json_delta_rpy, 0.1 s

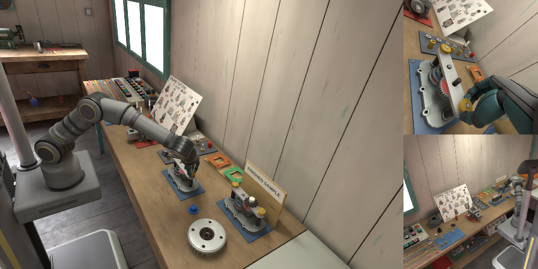R 505 -259 109, 0 0 -100, 86 51 0, 19, tips 10 23 104, 20 54 105, 6 55 105. Base. Camera 110 -882 726, 49 71 -51, 85 -52 8

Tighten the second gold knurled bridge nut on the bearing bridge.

{"arm": {"position": {"x": -0.1, "y": 0.4, "z": 0.9}, "rotation": {"roll": 0.1, "pitch": 0.0, "yaw": -4.4}, "grip": 0.05, "thumb": {"thumb_x": 1.0, "thumb_y": 3.8, "thumb_z": -2.1}, "index": {"index_x": -0.1, "index_y": -1.3, "index_z": -1.2}, "middle": {"middle_x": -0.1, "middle_y": -1.9, "middle_z": -1.1}}}
